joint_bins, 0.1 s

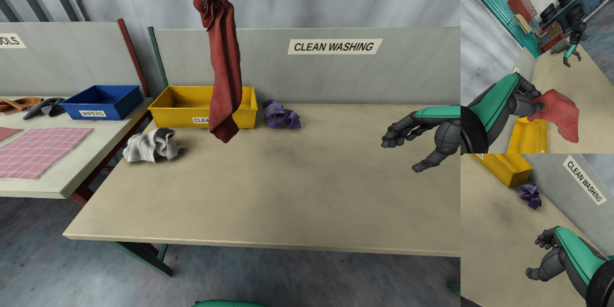R joints 50 112 -28 127 98 -55 23, 441 -359 1001, -1 1 -100, 100 10 0, 59, tips 15 10 124, 21 84 126, 4 84 126, -12 85 122, -28 87 109. L joints 122 34 -65 73 121 -80 -22, 531 50 1251, 8 -28 -96, -27 92 -29, 3, tips 15 -36 126, 22 -54 127, 3 -54 127, -13 -48 122, -28 -49 109. Torso joints 184. Base. Head 3 32. Camera 178 5 1233, 73 4 -68, 5 -100 -1

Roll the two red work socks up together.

127 127 129 127 127 127 128 158 128 128 128 128 128 128 128 128 128 128 128 128 128 128 128 128 130 129 127 129 126 126 0 128 128 128 128 128 128 128 128 128 128 128 128 128 128 128 128 128 124 128 128 128
